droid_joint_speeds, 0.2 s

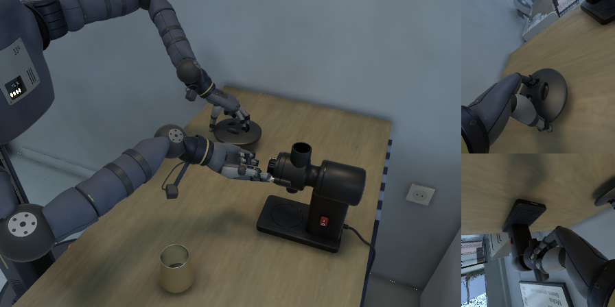R joints 59 25 -69 92 12 -54 -73, 710 -71 167, 98 -19 0, 13 66 -74, 2, tips 13 34 124, 16 57 125, 7 45 64, -9 42 57, -22 41 51. L joints 94 55 -123 108 -146 49 -91, 570 278 48, 8 1 -100, -99 -9 -8, 88, tips 14 8 124, 23 -94 126, 6 -96 126, -10 -42 56, -22 -42 51. Torso joints 730. Base. Camera 730 -697 717, -12 78 -61, 99 17 1

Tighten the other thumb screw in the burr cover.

[0.57, -0.33, -0.56, -0.28, 0.42, -1.01, -0.93, 0.95, 0.001, -0.013, 0.001, -0.001, 0.017, 0.000, 0.000, 0.000, 0.000, 0.000, 0.000, 0.000, 0.000, 0.000, 0.000, 0.00, 0.01, 0.00, -0.01, 0.00, -0.02, -0.01, 0.23, 0.000, 0.000, 0.000, 0.000, 0.000, 0.000, 0.000, 0.000, 0.000, 0.000, 0.000, 0.000, 0.000, 0.000, 0.000, 0.000, 0.000, 0.000, 0.00]
